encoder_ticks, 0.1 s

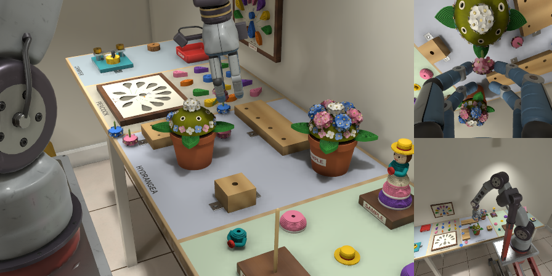R joints -36 31 112 -13 34 -19, 708 287 169, 13 -6 -99, 40 92 0, 29, tips 19 -21 146, 18 24 146, -18 17 145, -18 -17 145. Torso joints 449. Base. Camera 304 -577 585, 33 81 -48, 92 -39 -4
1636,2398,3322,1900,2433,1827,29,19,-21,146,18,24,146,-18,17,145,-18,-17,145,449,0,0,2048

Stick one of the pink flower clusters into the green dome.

1632,2396,3327,1887,2430,1856,15,19,-18,145,18,21,145,-18,18,145,-18,-18,145,449,0,0,2048
